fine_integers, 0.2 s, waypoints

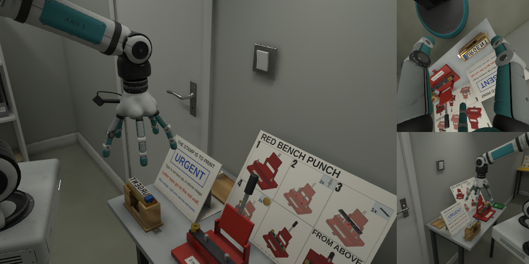R 382 123 285, 0 0 -100, 95 30 0, 158, tips 0 -90 146, 86 -28 146, 53 73 147, -52 72 147, -86 -28 147. Base. Camera 322 -639 687, 25 86 -44, 96 -27 2
38203,12255,28550,-18584,-25328,-28,15810,0,-9047,14634,8574,-2777,14639,5294,7283,14663,-5236,7239,14686,-8595,-2778,14659,0,0,0

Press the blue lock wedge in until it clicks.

done
